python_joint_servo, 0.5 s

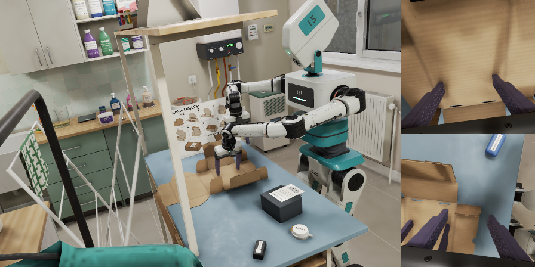R joints 90 37 -84 107 91 -95 -17, 432 -141 108, 0 0 -100, -100 7 0, 82. L joints 83 5 -94 59 100 -67 -42, 545 -69 18, -1 -34 -94, 100 -4 0, 100. Torso joints 393. Base. Camera 1037 1250 773, -26 -90 -36, -93 33 -15
right.servo_j([1.563, 0.653, -1.468, 1.860, 1.595, -1.667, -0.297])
right.gripper.move(0.082)
left.servo_j([1.453, 0.089, -1.635, 1.026, 1.742, -1.177, -0.730])
left.gripper.move(0.100)
torso.move(0.393)
base.move(0.000, 0.000, 0.000)

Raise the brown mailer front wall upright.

right.servo_j([1.562, 0.657, -1.482, 1.859, 1.591, -1.653, -0.324])
left.servo_j([1.413, 0.067, -1.643, 0.969, 1.734, -1.158, -0.768])
torso.move(0.390)
